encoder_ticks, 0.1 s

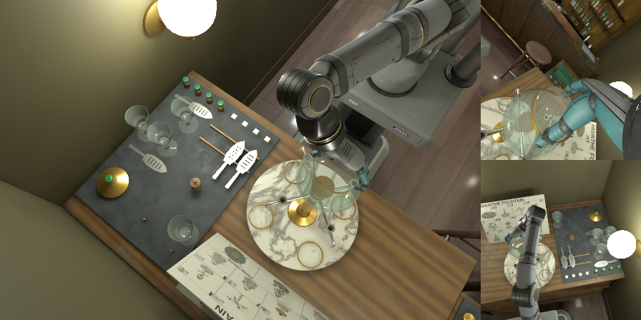R joints -7 31 -29 59 50 104 -104, 501 21 420, 0 0 -100, -2 100 0, 81, tips 13 -12 103, 18 90 103, 3 88 105. Torso joints 586. Base. Camera 779 0 1044, -27 -21 -94, -60 80 0
1972,2399,1716,2719,2622,3233,867,81,13,-12,103,18,90,103,3,88,105,586,0,0,2048

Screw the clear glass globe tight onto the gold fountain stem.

1954,2369,1704,2768,2619,3186,905,72,13,2,106,17,81,106,3,81,105,586,0,0,2048
